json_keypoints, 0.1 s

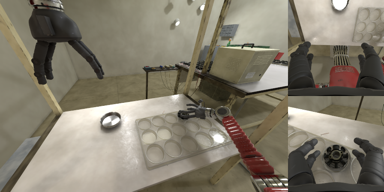R 661 -485 77, 80 41 -43, 46 -89 1, 94, tips 18 -55 147, 18 55 147, -18 55 147, -18 -55 147. L 516 105 462, 0 0 -100, 0 -100 0, 126, tips 18 74 147, 18 -74 147, -18 -74 147, -18 74 147. Camera 188 -24 561, 82 -23 -52, -26 -96 0
{"right": {"points": [564.6, -534.0, 128.9, 634.9, -434.0, 77.0, 687.1, -535.2, 77.7], "thumb": [18.4, -55.2, 146.5], "index": [18.4, 54.6, 146.5], "middle": [-18.4, 54.6, 146.5], "ring": [-18.4, -54.6, 146.5]}, "left": {"points": [515.9, 105.1, 581.6, 515.8, 32.3, 461.4, 515.7, 178.4, 461.8], "thumb": [18.4, 74.0, 146.6], "index": [18.4, -74.0, 146.6], "middle": [-18.4, -74.0, 146.6], "ring": [-18.4, 74.1, 146.5]}}

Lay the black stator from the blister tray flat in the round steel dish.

{"right": {"points": [569.2, -530.8, 116.3, 639.7, -431.1, 64.3, 691.6, -532.1, 65.0], "thumb": [18.4, -55.2, 146.6], "index": [18.4, 54.9, 145.8], "middle": [-18.4, 54.9, 145.8], "ring": [-18.4, -54.9, 145.8]}, "left": {"points": [516.1, 105.2, 581.6, 516.0, 32.4, 461.5, 515.8, 178.5, 461.8]}}
